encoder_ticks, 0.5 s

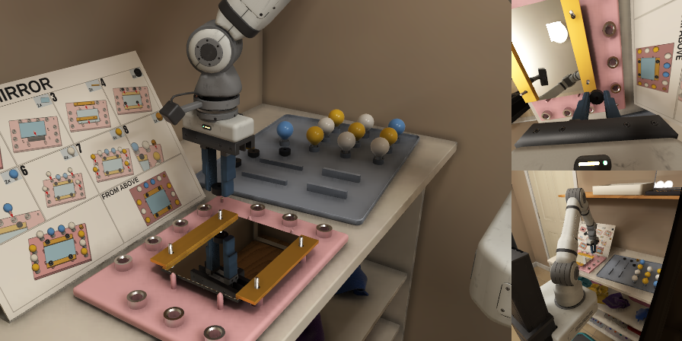R joints -25 37 100 0 43 -62, 560 231 91, 0 0 -100, 100 -5 0, 25. Torso joints 510. Base. Camera 59 841 475, 52 -74 -41, -82 -58 0
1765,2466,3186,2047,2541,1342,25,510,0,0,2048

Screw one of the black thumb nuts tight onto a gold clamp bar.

1734,2470,3204,2044,2516,1328,0,510,0,0,2048
